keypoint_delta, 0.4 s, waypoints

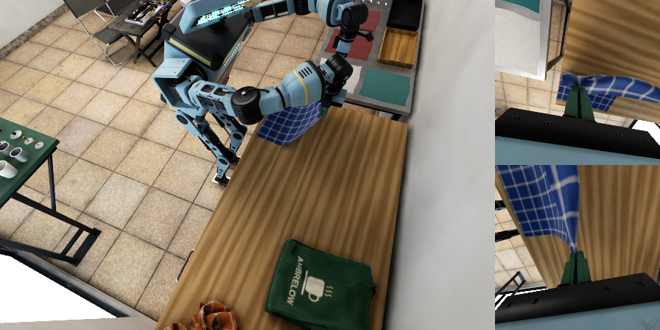R 256 755 670, -3 100 1, 93 3 -37, 2. L 361 741 939, -3 100 0, -38 -1 -93, 2. Base. Camera 1852, -5 86 51, 100 5 0

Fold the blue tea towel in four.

R525510490499499501490499504 L524509490498500505495501496 B500500500
